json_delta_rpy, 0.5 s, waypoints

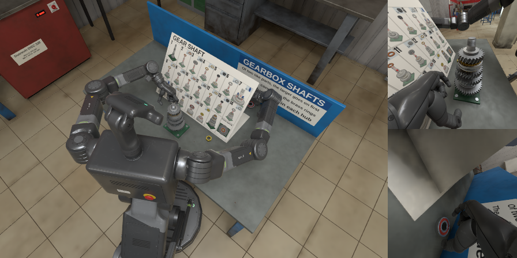R 612 -448 822, 39 -15 -91, 35 94 0, 42, tips 15 8 125, 15 86 125, 6 44 74, -10 40 66, -21 39 60. L 463 20 876, -51 0 -86, 1 100 0, 39, tips 16 -10 115, 15 -84 116, 6 -44 74, -10 -40 66, -22 -39 60. Base. Camera -265 -270 1924, 50 10 -86, 18 -98 -1

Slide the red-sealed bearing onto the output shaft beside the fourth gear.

{"right": {"position": {"x": 3.2, "y": 1.3, "z": -24.1}, "rotation": {"roll": -0.1, "pitch": 0.0, "yaw": 0.0}, "thumb": {"thumb_x": 0.1, "thumb_y": 0.0, "thumb_z": -0.1}, "index": {"index_x": -0.1, "index_y": 0.5, "index_z": 0.0}, "middle": {"middle_x": -0.7, "middle_y": 0.0, "middle_z": 0.5}, "ring": {"ring_x": 0.0, "ring_y": 0.0, "ring_z": 0.3}, "little": {"little_x": 0.0, "little_y": 0.8, "little_z": -0.4}}, "left": {"position": {"x": 0.2, "y": 0.0, "z": -0.1}, "thumb": {"thumb_x": 0.0, "thumb_y": 0.1, "thumb_z": 0.0}, "index": {"index_x": 0.0, "index_y": -0.1, "index_z": -0.1}, "middle": {"middle_x": -0.8, "middle_y": 0.5, "middle_z": -0.4}, "ring": {"ring_x": 0.0, "ring_y": 0.0, "ring_z": -0.1}, "little": {"little_x": 0.2, "little_y": 0.0, "little_z": 0.0}}}
